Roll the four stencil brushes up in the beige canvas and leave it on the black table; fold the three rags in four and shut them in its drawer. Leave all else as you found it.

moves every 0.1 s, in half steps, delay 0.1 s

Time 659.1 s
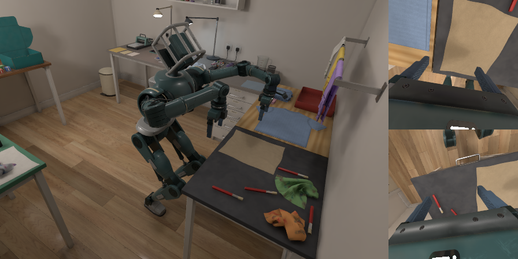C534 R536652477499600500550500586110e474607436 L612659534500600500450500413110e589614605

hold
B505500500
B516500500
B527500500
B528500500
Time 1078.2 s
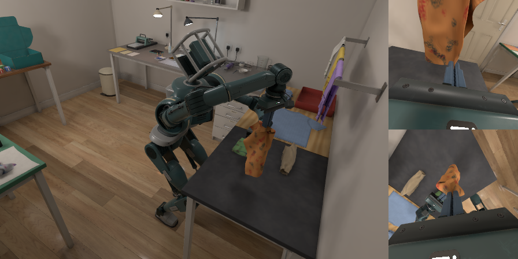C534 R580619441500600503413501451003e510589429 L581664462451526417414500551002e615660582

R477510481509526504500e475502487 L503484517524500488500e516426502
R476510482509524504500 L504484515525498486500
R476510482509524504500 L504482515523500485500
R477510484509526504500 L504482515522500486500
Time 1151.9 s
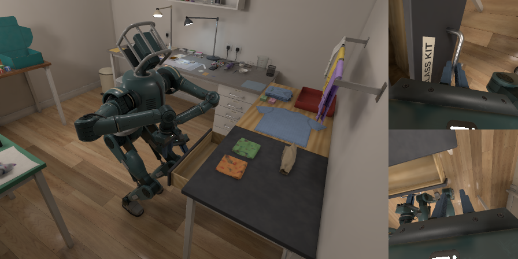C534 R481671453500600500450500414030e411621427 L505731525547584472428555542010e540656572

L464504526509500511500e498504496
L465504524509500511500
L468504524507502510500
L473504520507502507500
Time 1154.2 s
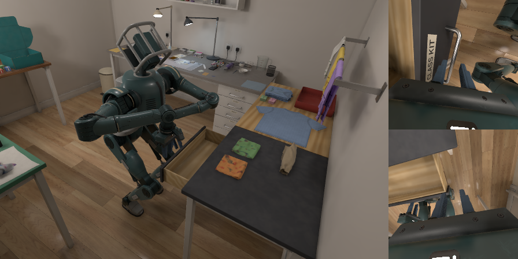C534 R481671453500600500450500414030e411621427 L492722532538590478420543542030e540656571

L506446499495486506500e510470510
L510446497495484506500
L512448497494482505506
L515454496494478505500
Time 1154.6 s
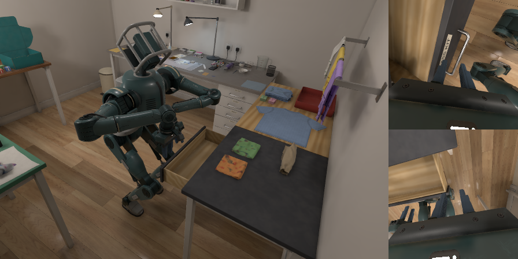C534 R481671453500600500450500414030e411621427 L494710532536591479414541530036e542650574

L516462494493474507500
L516474494490472507500
L516484494488470506500e508484513
L514490495486470505500e505478506
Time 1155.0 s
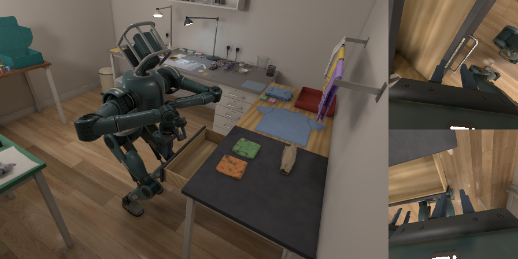C534 R481671453500600500450500414030e411621427 L498705531535591480408538510036e544648577

L515490493486470505500e503484507
L516492494486470505500
L516494494486470505500
L514494495488472506500
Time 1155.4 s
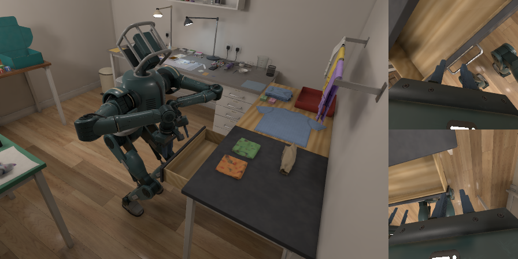C534 R481671453500600500450500414030e411621427 L501703529537590479407534485036e545647580

L515496493488472506500
L517496493486470505500
L517498493486470505504
L517500493486470505500
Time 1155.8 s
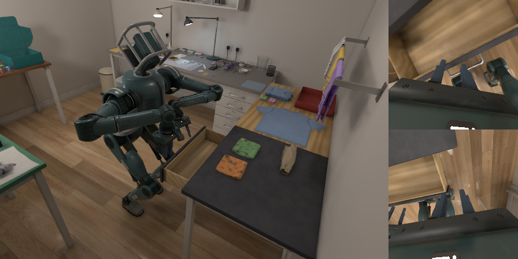C534 R481671453500600500450500414030e411621427 L505703528538590478412528461037e545649583

L517500493486470505500
L517500493488472506500
L519502491487472508500
L521502491485472507500
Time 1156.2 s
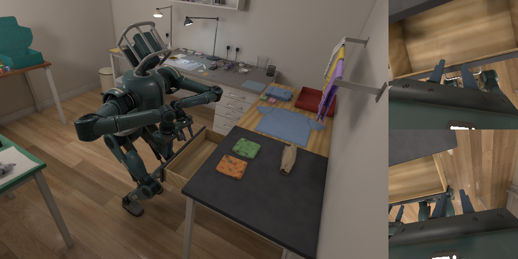C534 R481671453500600500450500414030e411621427 L509703526538590478422519440040e545653586

L521504491486472505500
L521504491488470506500e500508510
L521504491487470508500e501506513
L520504490488474506500
